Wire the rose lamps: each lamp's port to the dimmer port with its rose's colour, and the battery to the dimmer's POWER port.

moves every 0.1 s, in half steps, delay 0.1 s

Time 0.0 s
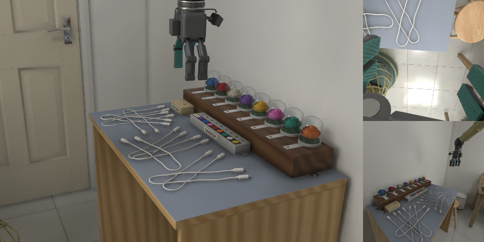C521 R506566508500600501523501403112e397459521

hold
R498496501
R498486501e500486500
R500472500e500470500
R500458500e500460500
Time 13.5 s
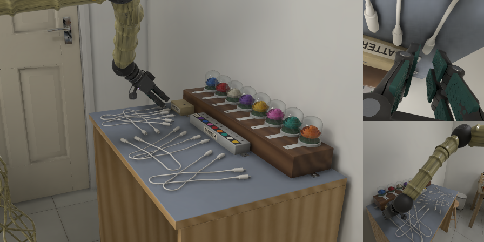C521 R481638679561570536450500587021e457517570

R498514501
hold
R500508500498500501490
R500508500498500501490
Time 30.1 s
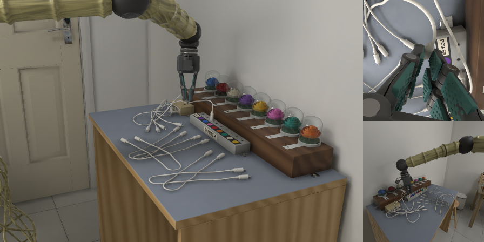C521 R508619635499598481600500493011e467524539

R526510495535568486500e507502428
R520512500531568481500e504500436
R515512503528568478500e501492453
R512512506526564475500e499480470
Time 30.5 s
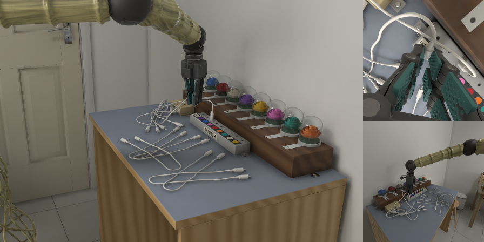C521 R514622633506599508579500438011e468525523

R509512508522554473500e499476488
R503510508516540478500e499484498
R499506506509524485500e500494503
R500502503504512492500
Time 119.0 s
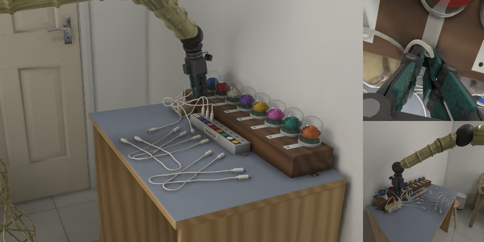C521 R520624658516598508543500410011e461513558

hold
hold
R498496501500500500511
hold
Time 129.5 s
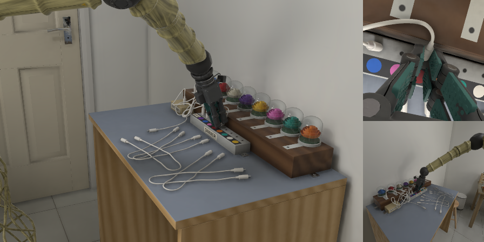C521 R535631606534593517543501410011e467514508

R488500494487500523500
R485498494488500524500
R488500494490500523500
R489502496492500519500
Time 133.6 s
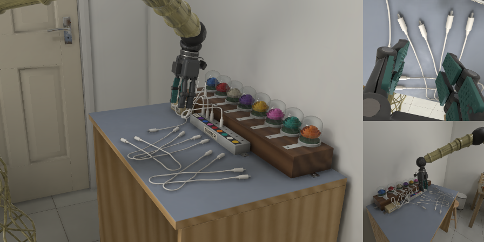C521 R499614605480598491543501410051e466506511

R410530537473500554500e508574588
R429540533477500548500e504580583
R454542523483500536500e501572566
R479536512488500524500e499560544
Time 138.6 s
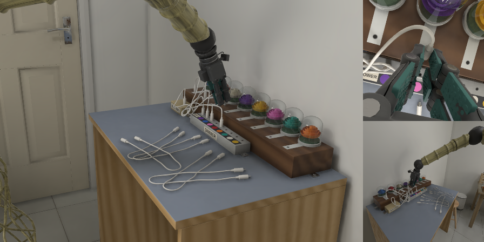C521 R538616619534593516543501410011e466505518

hold
hold
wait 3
R505516503
R513530507
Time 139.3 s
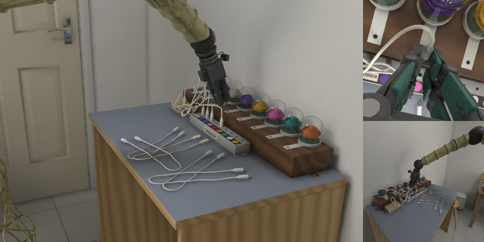C521 R538616619533593516543500410011e466505518

R517528509
R519516508
R512514506
R502516503e503520500
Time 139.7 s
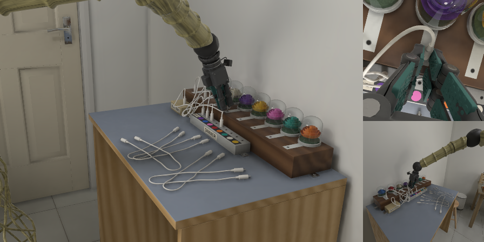C521 R541621621533593516543500410011e467510522

R498514501e503514500
hold
R496504498496500511500
R492502496492500519500
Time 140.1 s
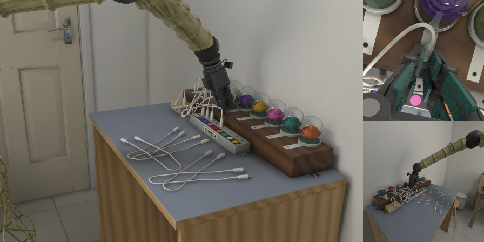C521 R542623621534593516543500410011e467512522

R488500494488500524500
R485500494487498525500
R485502494487500523500
R489504496491500517500
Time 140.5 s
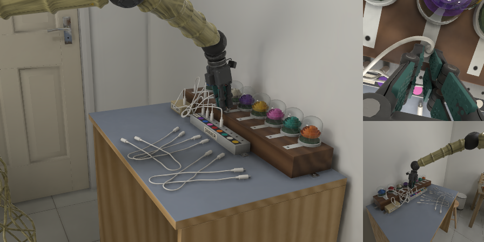C521 R540622620519598510543501410011e467515525

R492504496494500512500
hold
R494506499
hold
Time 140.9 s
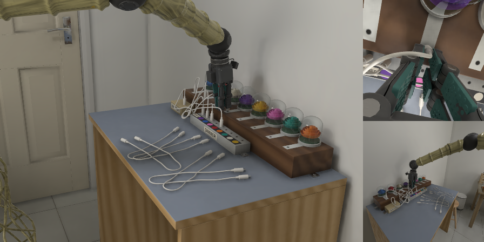C521 R539621620512599507543501410011e467516527

hold
R496512498502500496500
R494518499504500489500e501500482
R493520498505498491500e501500482
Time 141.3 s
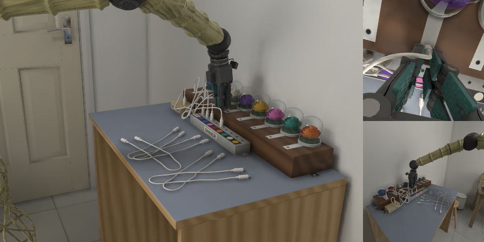C521 R539622620514599507543500410011e467516526

R496522498503498498500e501506492
R501522502498500504500e503522508
R505524503495500509500e503528520
R502526503
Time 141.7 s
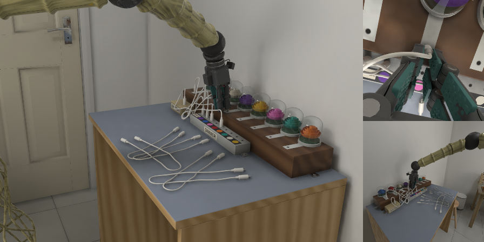C521 R538622619520597510543501410011e468515524

R497526500500500503500
hold
R497526500
hold
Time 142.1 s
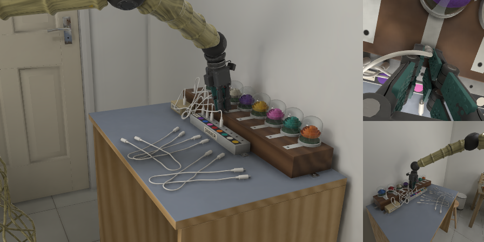C521 R539623620518598509543501410011e468516525

hold
R498510501
R500498500
R498496501497500505500
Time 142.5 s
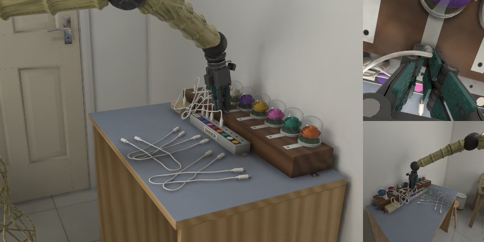C521 R539623620517598509543501410011e468516525

R498496501
R498496501
hold
R497496500501500502511
hold
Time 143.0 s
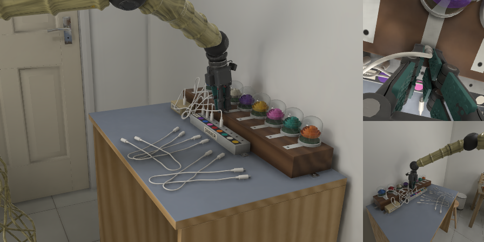C521 R539623620515599507543500410011e467516526

hold
hold
R500500500
R499490498
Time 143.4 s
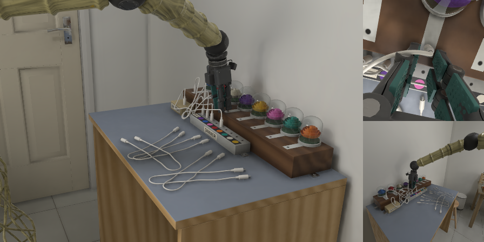C521 R539623620515599508543501410022e468516526

R492478496
R481462492e497474477
R472450487498500501500
R465448484495510509500
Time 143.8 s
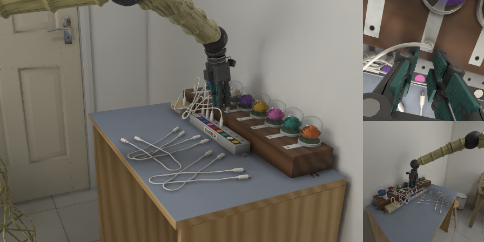C521 R537618619515599508543501410022e467513523

R462450481492524519500
R463458478490544533500e497490500
R465464472490560543529
R475480461494570548500
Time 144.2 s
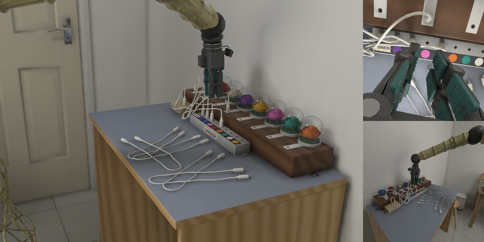C521 R529607615503600502526501403022e466506520

R483492455500574548500e506534472
R491504449507576548500e509550447
R499512447513576546500e506556427
R504518441520576542500e501558400
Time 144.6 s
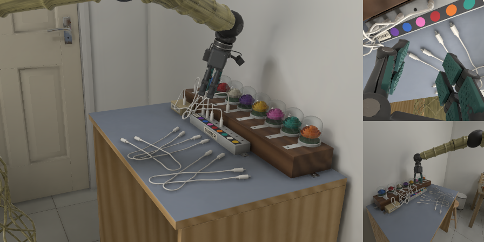C521 R525605606470595510472501404051e467511514

R503522439526576540500e492558379
R504522436530576535500e478550362
R502520435531576527500e468542352
R499522434522578516500e456522349
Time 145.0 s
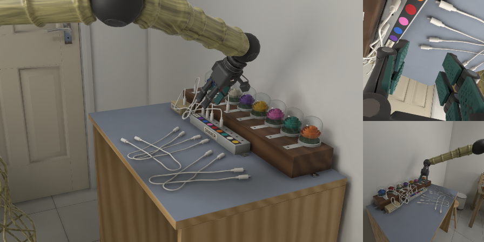C521 R525609593460579546425501434051e465522490

R496522437512578506500e450502361
R494524441506576501500
R493528442503576500500
R492534445500576500500
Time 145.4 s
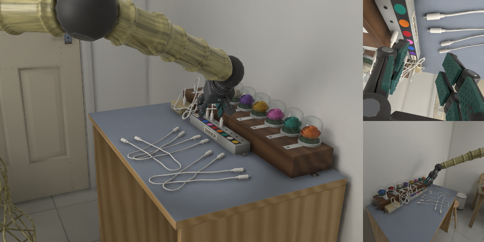C521 R525613579490571570401500486051e454523461

R496536450500576500500
R497538464500568500500
R497536477498558501500
R500528487497542500500
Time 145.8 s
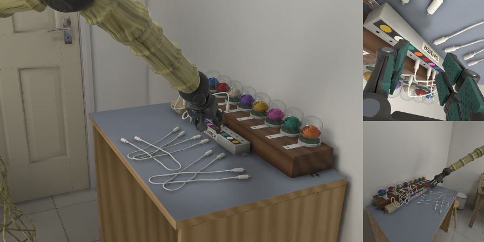C521 R524620570524570567406499535051e450507457

R502518493497524500500
R502510496497512500500
hold
R500500503500500500500
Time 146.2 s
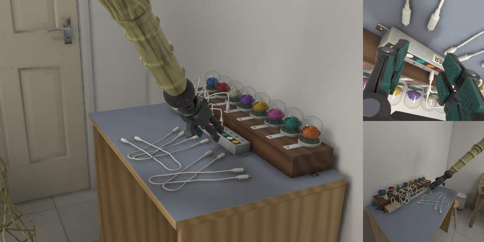C521 R524626567541570558419499559051e453496468

hold
hold
hold
hold
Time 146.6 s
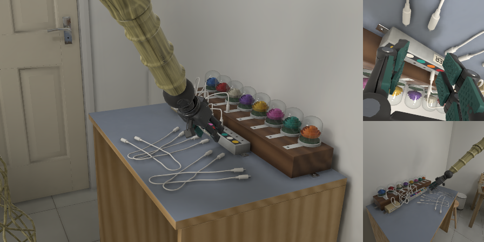C521 R524626567542570558420499559051e453496468

hold
hold
R498500501
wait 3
R498520501500500500471
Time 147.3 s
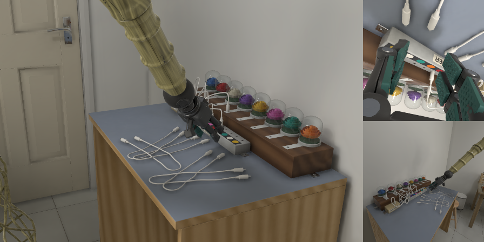C521 R524626567542570557419499559051e453496468

R498542501
R500548500
R503538500
R498530501
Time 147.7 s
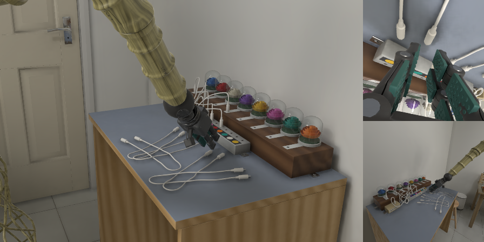C521 R524633567542571557419499559022e455502469

R498526501
R498520501
R498514501
R500506500
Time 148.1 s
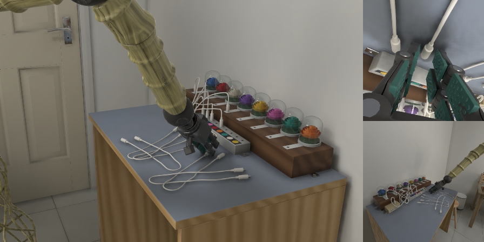C521 R524639567542570557420499559022e456508468

R498504501498500501500
hold
R500504500500500500478
hold
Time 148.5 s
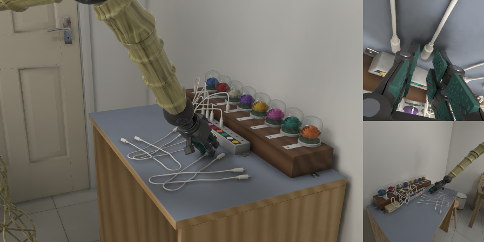C521 R524639567542571557420500559022e456507469

R498504501
hold
hold
hold
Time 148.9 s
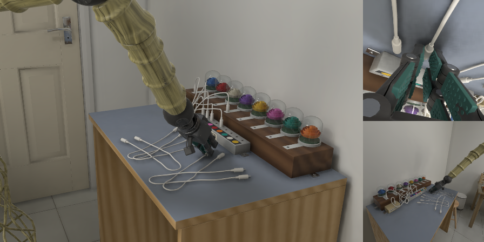C521 R524639567542570557420500559011e456508469

R497500502
R498494501
R501482502498492501500
R501472502500482500500
R504468502500466500500
